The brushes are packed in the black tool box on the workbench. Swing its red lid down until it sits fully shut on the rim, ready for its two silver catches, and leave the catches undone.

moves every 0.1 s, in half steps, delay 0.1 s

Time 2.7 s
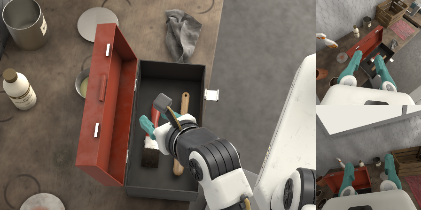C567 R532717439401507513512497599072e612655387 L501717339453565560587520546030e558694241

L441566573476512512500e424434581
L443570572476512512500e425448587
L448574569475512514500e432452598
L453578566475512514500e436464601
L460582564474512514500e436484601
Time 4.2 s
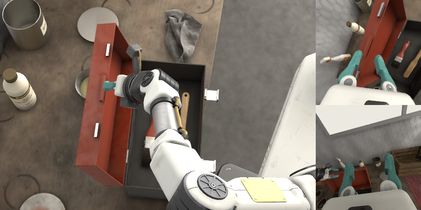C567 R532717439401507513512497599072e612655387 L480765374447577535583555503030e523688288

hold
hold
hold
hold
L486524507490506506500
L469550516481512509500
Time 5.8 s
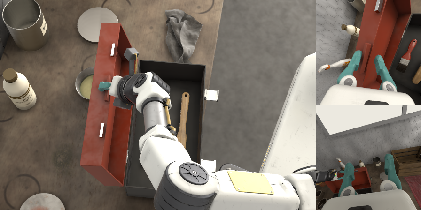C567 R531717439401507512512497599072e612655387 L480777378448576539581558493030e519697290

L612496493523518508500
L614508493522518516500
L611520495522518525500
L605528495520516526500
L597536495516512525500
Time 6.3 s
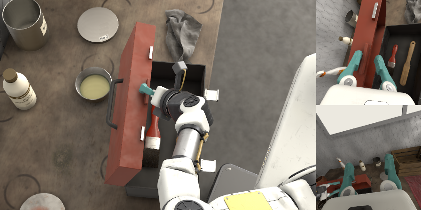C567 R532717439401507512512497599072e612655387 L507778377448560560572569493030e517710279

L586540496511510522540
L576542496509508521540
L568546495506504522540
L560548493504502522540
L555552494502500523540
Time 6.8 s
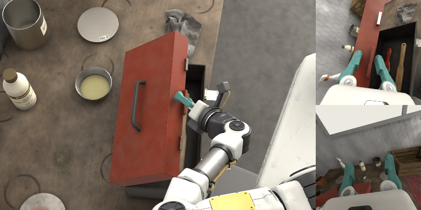C567 R531717439401507513512497599072e612655387 L526789376442544568557582495033e514729287

L549556495502500523530
L543558495500500523500
L535562495500500516500
L526566497
L518568496500500500500
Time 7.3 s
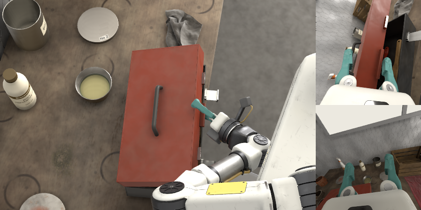C567 R531717439401507513512497599072e612655387 L536804375435532569541591496072e517747299

L511564497
L507556498499500496500
L505548497
L503536497
L501524496499500498500
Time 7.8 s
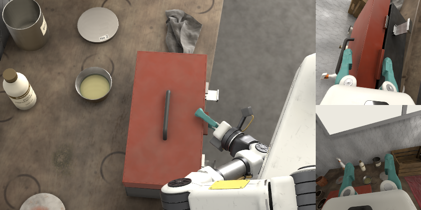C567 R532717439401507513512497599072e612655387 L539819375436533569543590497072e521755302

L501512498
L502504499
hold
hold
hold
L511496499501502496500
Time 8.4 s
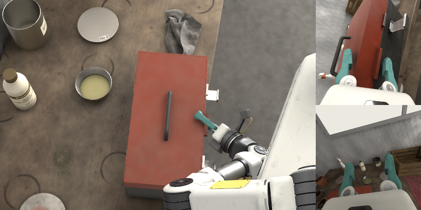C567 R531717439401507513512497599072e612655387 L539821375436534569544590496072e521755302

L523488500504506493500
L536472504506512487500
L544454512507516483500
L545430525510518480500
L543416534510518478500
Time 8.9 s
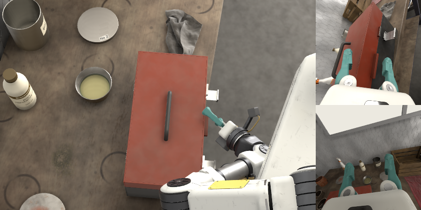C567 R531717439401507513512497599072e612655387 L547813377448538576554584495072e519750301

L538424537510518478500
L532448534512516480500
L521472522508510488500
hold
hold
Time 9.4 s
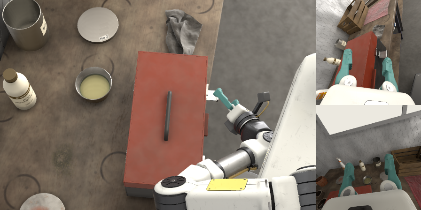C567 R531717439401507513512497599072e612655387 L553801384461539583564576494072e517744300

L501498498502500501500
hold
hold
hold
hold
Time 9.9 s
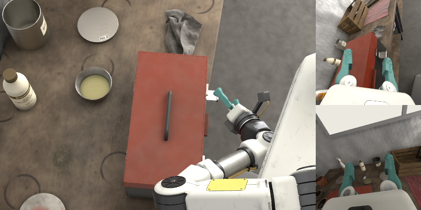C567 R531717439401507513512497599072e612655387 L553801384461539584564577494072e517745300

hold
hold
hold
hold
hold
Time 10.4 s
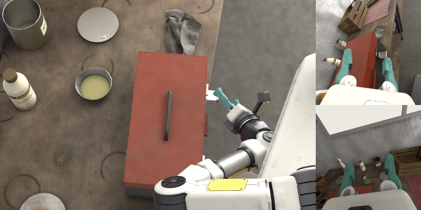C567 R531717439401507513512497599072e612655387 L553801384461539584564577494072e517745300

done
